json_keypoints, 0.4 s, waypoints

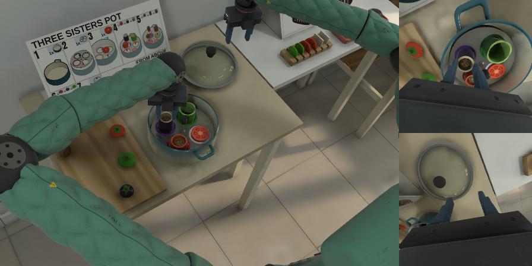R 894 -56 962, 0 0 -100, 2 -100 0, 58. L 687 237 891, 0 0 -100, -25 -97 0, 35. Base. Camera -20 449 1917, 50 -24 -83, -28 -95 10
{"right": {"points": [894.4, -56.1, 1081.7, 893.4, -17.2, 961.6, 894.7, -95.5, 961.7]}, "left": {"points": [687.2, 236.7, 1011.1, 680.5, 210.4, 891.1, 694.4, 263.3, 891.2]}, "base": [0.0, 0.0, 0.000]}

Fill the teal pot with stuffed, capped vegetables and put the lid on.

{"right": {"points": [893.9, -55.6, 1082.0, 893.8, -16.5, 962.0, 893.7, -94.8, 962.1]}, "left": {"points": [687.4, 238.7, 1021.9, 680.7, 212.4, 901.8, 694.2, 265.5, 901.9]}, "base": [0.0, 0.0, 0.001]}
